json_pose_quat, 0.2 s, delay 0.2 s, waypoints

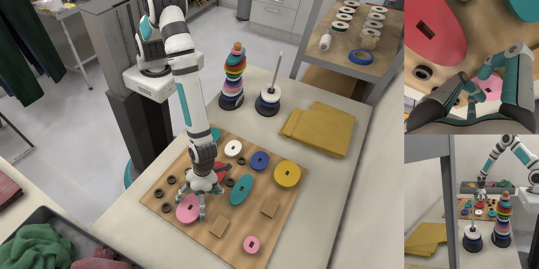R 480 -284 27, 0 -5 -100, 1 -100 5, 125, tips 0 28 100, 26 -8 108, 54 74 146, -54 74 146, -26 -8 108. Base. Camera 719 -626 842, -37 54 -76, 83 56 0
{"arm": {"position": [0.480, -0.284, 0.027], "rotation": [0.026, 1.000, 0.005, -0.003], "gripper": 0.125, "thumb": [0.000, 0.028, 0.100], "index": [0.026, -0.008, 0.108], "middle": [0.054, 0.074, 0.146], "ring": [-0.054, 0.074, 0.146], "little": [-0.026, -0.008, 0.108]}, "base": [0.000, 0.000, 0.000]}

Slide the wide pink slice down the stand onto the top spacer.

{"arm": {"position": [0.480, -0.284, 0.028], "gripper": 0.118, "thumb": [0.000, 0.028, 0.099], "index": [0.025, -0.008, 0.109], "middle": [0.052, 0.071, 0.146], "ring": [-0.050, 0.069, 0.147], "little": [-0.025, -0.008, 0.109]}}
